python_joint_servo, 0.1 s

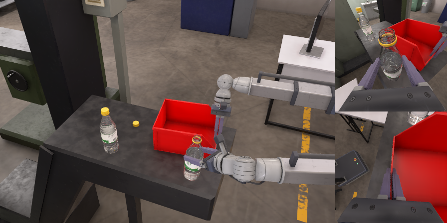R joints 41 112 142 28 -92 87, 612 -510 45, 28 38 -88, 80 -60 0, 4. L joints -27 176 199 55 -55 112, 793 -382 142, 21 -85 -48, -97 -24 0, 63. Torso joints 884. Camera 1179 263 936, -31 -72 -63, -92 40 0
right.servo_j([0.714, 0.112, 0.142, 0.490, -1.604, 1.515])
right.gripper.move(0.004)
left.servo_j([-0.465, 0.176, 0.199, 0.953, -0.963, 1.954])
left.gripper.move(0.063)
torso.move(0.884)

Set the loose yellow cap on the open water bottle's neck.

right.servo_j([0.675, 0.107, 0.137, 0.489, -1.615, 1.497])
right.gripper.move(0.000)
left.servo_j([-0.449, 0.175, 0.198, 0.960, -1.073, 1.891])
left.gripper.move(0.053)
